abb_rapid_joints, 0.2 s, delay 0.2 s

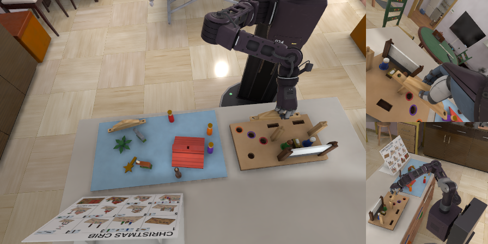R joints 109 29 -99 113 71 -69 70, 494 7 944, -1 0 -100, 94 33 -1, 13, tips 13 26 104, 19 51 105, 5 51 105, -9 35 47, -18 35 43. Torso joints 542. Base. Camera 954 -194 1597, -44 -19 -87, -28 96 -7
MoveAbsJ [109.2,29.4,-99.1,112.6,71.3,-68.6,69.9], vmax, fine, tool0;
g_MoveTo 12.8;
Set_thumb [12.7,26.0,104.2];
Set_index [19.1,51.4,105.3];
Set_middle [5.3,51.3,104.8];
Set_ring [-8.8,35.2,47.5];
Set_little [-18.2,34.7,42.7];
Set_torso [541.7];
Set_base [0.0,0.0,0.0];

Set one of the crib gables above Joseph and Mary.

MoveAbsJ [112.4,13.1,-100.6,104.3,74.0,-67.0,75.9], vmax, fine, tool0;
g_MoveTo 0.5;
Set_thumb [14.4,45.3,96.9];
Set_index [18.3,42.2,101.7];
Set_middle [4.7,41.5,100.1];
Set_ring [-9.0,35.5,47.5];
Set_little [-17.9,34.7,42.6];
